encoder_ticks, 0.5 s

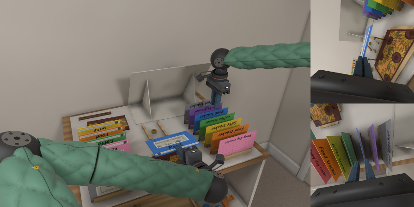R joints 118 37 -122 87 113 -78 -49, 881 -251 164, -1 0 -100, 100 0 -1, 16. L joints 103 28 -118 132 8 -97 26, 706 15 126, 98 0 -18, -18 0 -98, 3. Torso joints 529. Base. Camera 151 321 702, 80 -31 -52, -37 -93 -1
3391,2472,656,3038,3333,1165,1488,16,3224,2365,702,3552,2139,939,2346,3,529,0,0,2048

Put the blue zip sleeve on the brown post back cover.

3391,2472,656,3039,3333,1165,1489,16,3183,2327,660,3527,2044,888,2376,0,530,0,0,2048
